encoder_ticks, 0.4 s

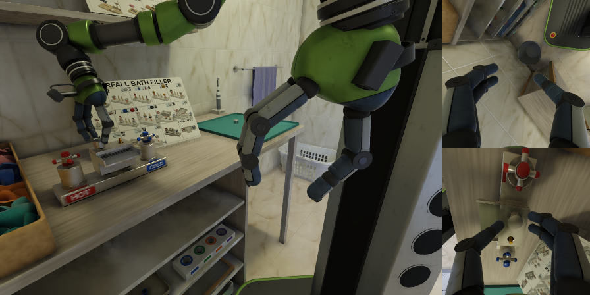R joints -5 31 52 22 -111 37, 596 -143 145, 8 -2 -100, 86 -50 8, 39, tips 0 -29 145, 12 27 147, -12 28 147. L joints 0 -44 136 0 -110 -1, 210 221 202, 37 0 -93, -93 0 -37, 60, tips 0 39 145, 12 -38 146, -12 -38 146. Torso joints 836. Base. Camera 286 413 314, -4 -93 -36, -100 5 -2
1993,2398,2638,2294,790,2472,39,0,-29,145,12,27,147,-12,28,147,2052,1547,3594,2048,800,2041,60,0,39,145,12,-38,146,-12,-38,146,836,0,0,2048

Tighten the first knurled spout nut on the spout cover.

1945,2351,2722,2005,753,1980,40,0,-29,146,12,28,147,-12,28,147,2051,1548,3593,2048,799,2042,60,0,39,145,12,-39,147,-12,-39,147,836,0,0,2048
